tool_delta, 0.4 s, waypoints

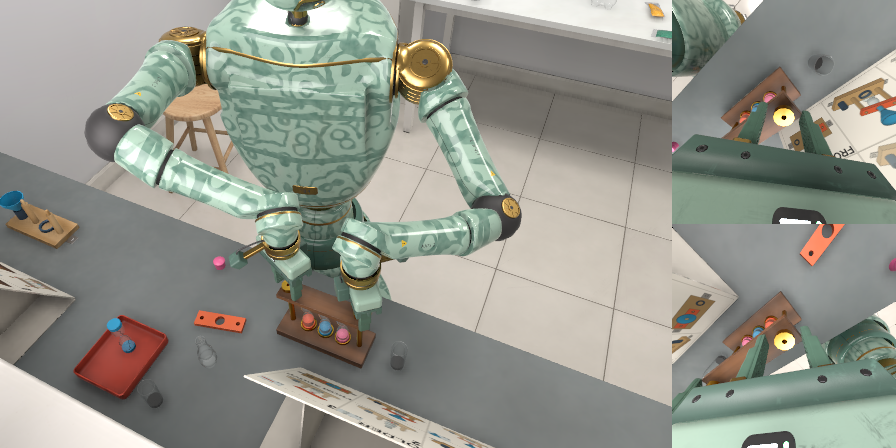R -114 852 586, -1 100 0, -64 0 77, 46. L 28 854 522, 1 100 0, 24 -1 -97, 46. Base. Camera 1002, -2 75 66, 100 2 0

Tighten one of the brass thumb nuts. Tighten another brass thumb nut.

R500500501501500426500 L500500500500501426500 B500500500
